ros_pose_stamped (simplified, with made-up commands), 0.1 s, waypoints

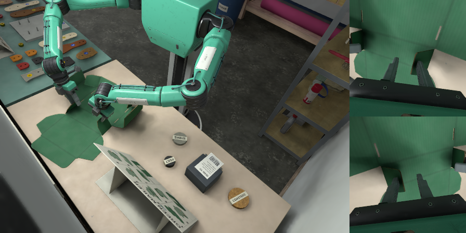R 617 -205 79, -3 33 -94, -6 94 33, 40. L 610 -49 80, 1 -33 -94, -7 94 -33, 40. Base. Camera 1066 580 987, -58 -29 -76, -55 83 11
right_pose: {position: {x: 0.6175, y: -0.2046, z: 0.0791}, orientation: {x: 0.031, y: -0.986, z: -0.166, w: 0.009}}
right_gripper: {position: 0.0398}
left_pose: {position: {x: 0.6104, y: -0.0489, z: 0.0798}, orientation: {x: -0.034, y: 0.986, z: -0.166, w: 0.000}}
left_gripper: {position: 0.0398}
base: {forward: 0.0000, left: 0.0000, turn_left: 0.000}

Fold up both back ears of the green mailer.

right_pose: {position: {x: 0.6155, y: -0.1806, z: 0.0504}, orientation: {x: 0.031, y: -0.981, z: -0.190, w: 0.012}}
left_pose: {position: {x: 0.6111, y: -0.0743, z: 0.0508}, orientation: {x: -0.034, y: 0.982, z: -0.187, w: -0.001}}
base: {forward: 0.0001, left: 0.0000, turn_left: -0.001}
